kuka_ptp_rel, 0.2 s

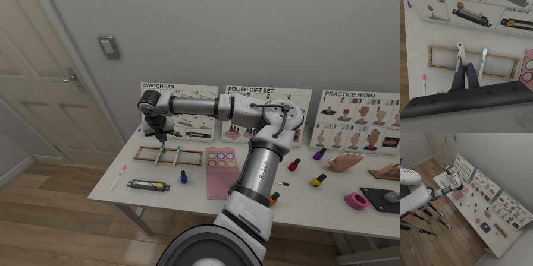R joints 30 107 -83 118 -87 81 67, 653 245 121, 26 12 -96, 39 -92 -1, 9. Torso joints 526. Base. Camera 253 13 544, 73 11 -67, 15 -99 0

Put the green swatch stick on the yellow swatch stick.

PTP_REL {A1 1.79, A2 0.00, A3 2.00, A4 6.31, A5 -2.64, A6 -2.34, A7 -5.52}
GRIP(0.1)
